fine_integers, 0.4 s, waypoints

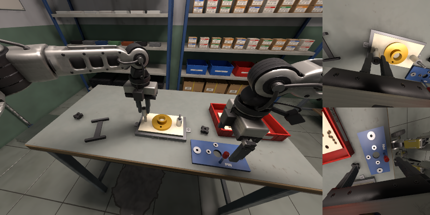R 326 -203 101, 0 0 -100, -99 12 0, 110. L 461 81 103, 0 0 -100, -12 -99 0, 23. Base. Head 1 40. Camera 125 2 400, 76 2 -64, 2 -100 0
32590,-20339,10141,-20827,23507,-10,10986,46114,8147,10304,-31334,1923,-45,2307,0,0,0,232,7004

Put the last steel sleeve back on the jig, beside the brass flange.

32571,-20320,10186,-20826,23504,-12,10985,46126,8107,6675,-31339,1935,-60,88,-10,0,0,234,7003
